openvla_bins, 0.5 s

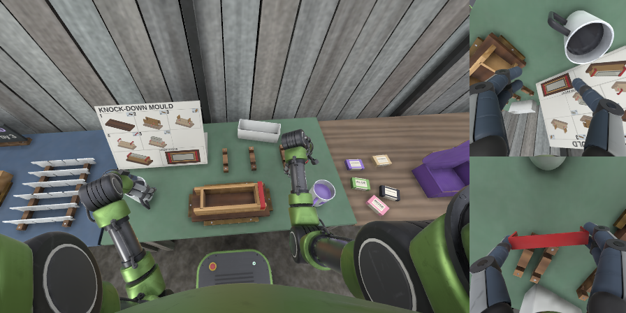R 294 43 911, 9 61 79, -81 50 -30, 109, tips 0 -62 146, 12 63 147, -12 64 146. L -347 106 735, 22 22 95, -81 -50 30, 79, tips 0 49 146, 12 -48 147, -12 -48 147. Base. Camera 1704, 0 -51 -86

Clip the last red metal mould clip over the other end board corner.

36 117 108 127 103 87 190 128 128 128 128 128 128 128 128 128 128 128 128 128 128 128 98 128 122 127 128 135 127 128 134 127 128 128 128
